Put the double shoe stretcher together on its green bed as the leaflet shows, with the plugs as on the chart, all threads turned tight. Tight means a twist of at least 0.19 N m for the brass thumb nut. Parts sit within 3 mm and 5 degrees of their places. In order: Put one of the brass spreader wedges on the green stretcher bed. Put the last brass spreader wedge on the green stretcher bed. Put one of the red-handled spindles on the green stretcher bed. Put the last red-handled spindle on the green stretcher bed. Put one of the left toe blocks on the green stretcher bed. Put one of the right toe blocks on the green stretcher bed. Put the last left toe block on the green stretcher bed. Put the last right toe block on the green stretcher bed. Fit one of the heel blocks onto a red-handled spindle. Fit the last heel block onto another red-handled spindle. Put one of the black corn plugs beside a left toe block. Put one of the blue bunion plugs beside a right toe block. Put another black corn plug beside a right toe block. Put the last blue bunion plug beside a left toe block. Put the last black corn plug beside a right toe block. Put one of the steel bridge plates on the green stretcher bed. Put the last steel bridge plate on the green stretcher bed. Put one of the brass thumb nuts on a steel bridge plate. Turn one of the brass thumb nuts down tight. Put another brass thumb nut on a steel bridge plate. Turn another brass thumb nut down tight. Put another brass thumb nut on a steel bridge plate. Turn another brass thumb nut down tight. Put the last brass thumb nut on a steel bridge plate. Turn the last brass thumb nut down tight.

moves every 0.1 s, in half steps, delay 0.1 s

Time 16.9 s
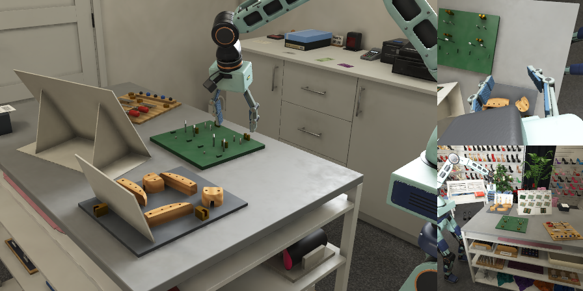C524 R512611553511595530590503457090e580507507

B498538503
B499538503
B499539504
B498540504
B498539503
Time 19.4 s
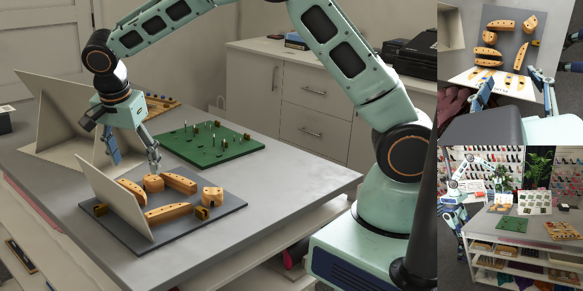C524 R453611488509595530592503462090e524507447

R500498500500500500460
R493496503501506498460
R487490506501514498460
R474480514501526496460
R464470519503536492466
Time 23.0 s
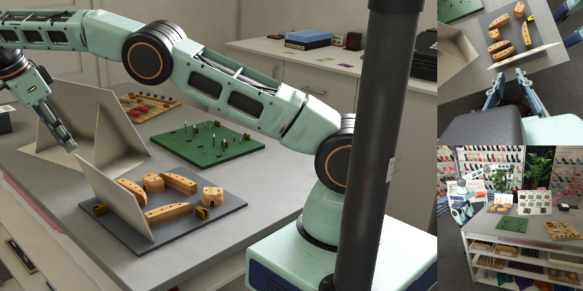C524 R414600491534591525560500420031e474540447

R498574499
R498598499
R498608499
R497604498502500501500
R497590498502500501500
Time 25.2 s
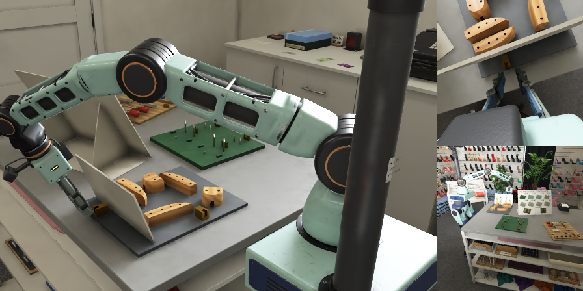C524 R419644495534591526560500420031e471548447

R524510522
R523510520
R516506515
R511504509
R506502506
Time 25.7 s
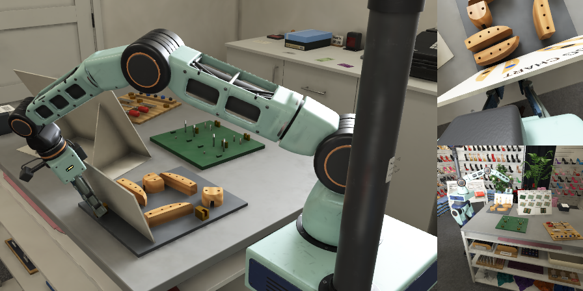C524 R425647500534591526560500420031e473544449

hold
R500500500
R501500498500500500481
hold
R500500500
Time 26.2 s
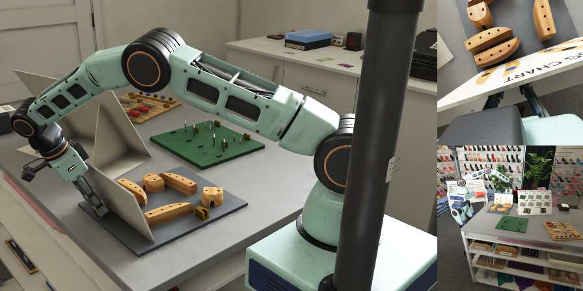C524 R426647501534591526560500420025e473544450

hold
hold
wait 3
R495492497
R488484490
R473480475
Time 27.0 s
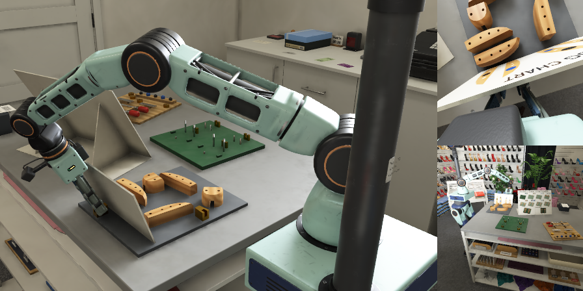C524 R425647501534591525560500420021e473544449

R457482463
R445482452
R442480450
R447482453
R454484461
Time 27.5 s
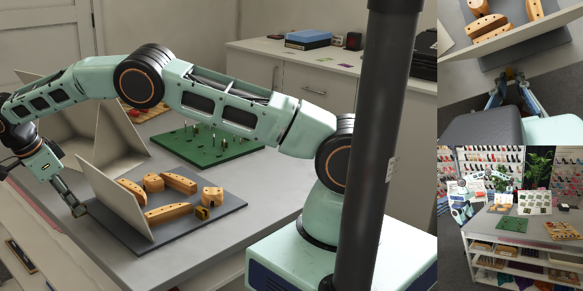C524 R413641490534591526560500420021e470552445

R474480481498496499500
R494472498496490499500
R507452512490482501500
R510430518486474500500
R513408525481466500500
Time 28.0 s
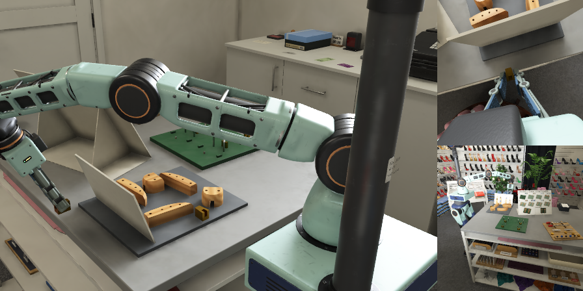C524 R408635486533591525564498424021e469554444

R515394531479460499500
R518392535478454500500
R518400538478452500500
R518416538480454501500
R518434538482456502500
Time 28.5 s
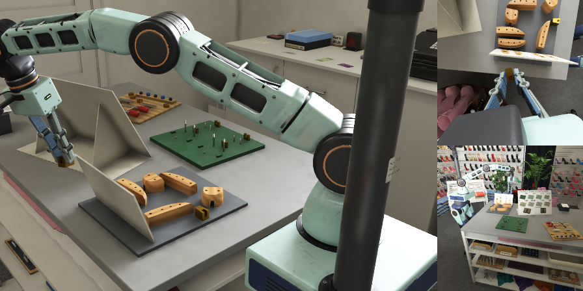C524 R411609494524595519588487454021e478535451

R518450535482452502500
R515462531481448504500
R514470530481442507500
R516472534481438507500
R518476535483436508500e537484543
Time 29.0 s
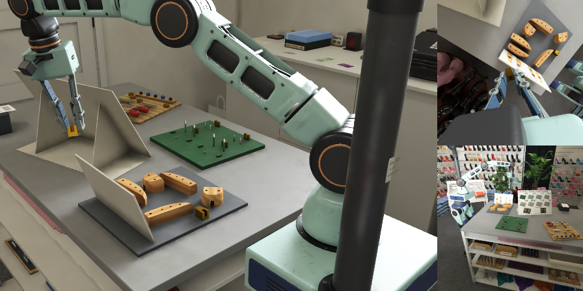C524 R416593504513599510599486508021e487527459

R517484540483434511500e540486545
R519490541484434514500
R519494541486436515500
R519498541489436514500
R518502538490434515500
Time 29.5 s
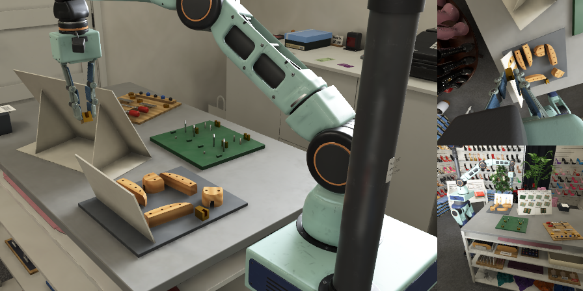C524 R421589515500600499577500564021e497524470

R517506537492434519500
R516508534494436520500
R517508533497438519500
R514510533499440521500
R516516534499444521500
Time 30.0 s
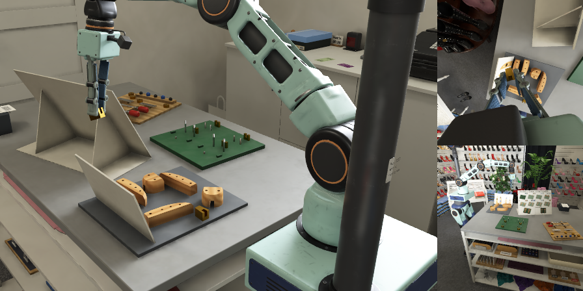C524 R426591524489599490530513594021e506524481

R518526538500448519500
R521544545502446523500
R521560549503442525500
R521570545504442527500
R517572537507446526500
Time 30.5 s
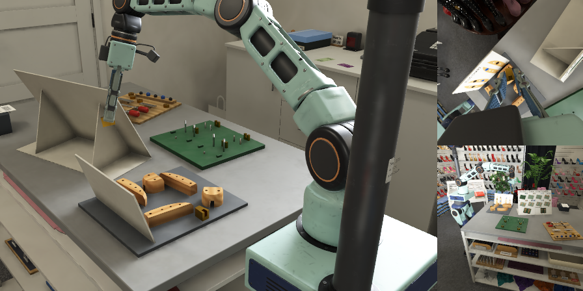C524 R431601536476595479469513594021e513532492

R513564528506454523500
R509556520505464518500
R506554516503480509500
R505556510502494504500
R504554505
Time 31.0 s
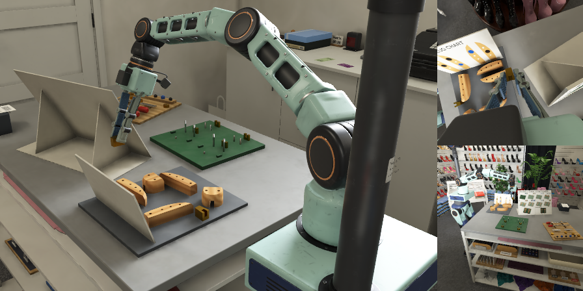C524 R435618543469591473435501576021e518543501

R503550502
R500536500
R500520500
R500508500
hold
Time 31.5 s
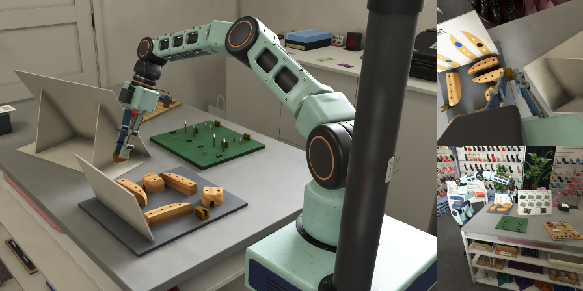C524 R435630544468591473436500576021e519547503

hold
hold
B500499500
B500496500
B500489500
B500481500
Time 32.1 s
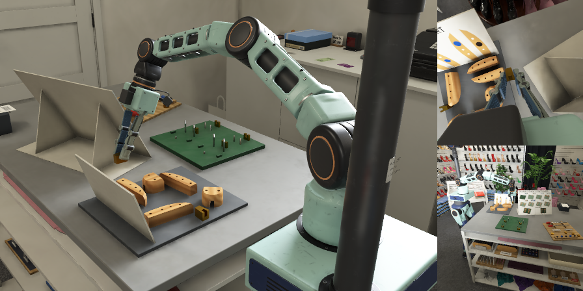C524 R435630544468591473436500576021e519547503

B500475499
B499471499
B499469500
B500468500
B500470499
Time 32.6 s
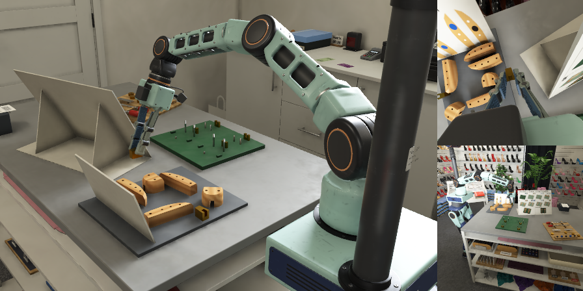C524 R446630554468591473436500577021e529547512

B500473499
B500479500
B500487500
B500494500
hold
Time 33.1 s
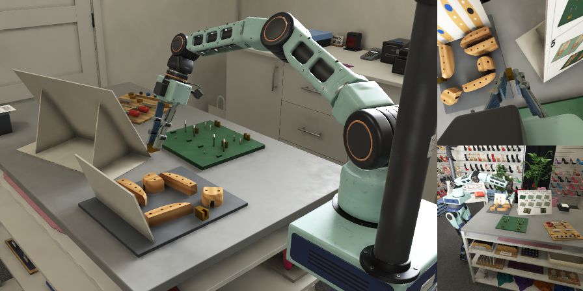C524 R456630563468591473436500577021e539547521

B500500500
B500499500
B500497500
B500495500
B500494500
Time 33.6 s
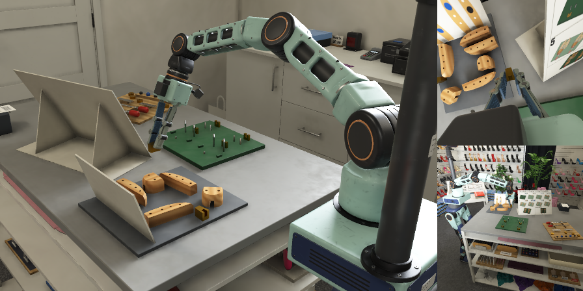C524 R456630563468591473436500577021e540547521

B500494500
B500494500
B500493500
B500492500
B500491500
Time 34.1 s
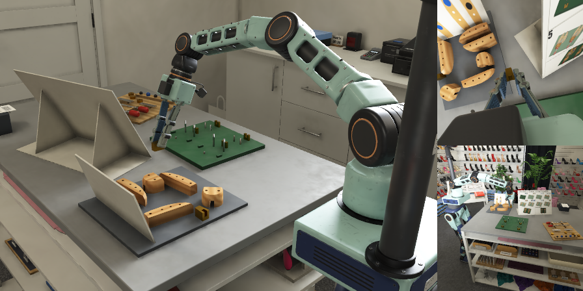C524 R459630566468591473436500577021e542547524

B500491500
B500491499
B500491499
B500490500
B499489500
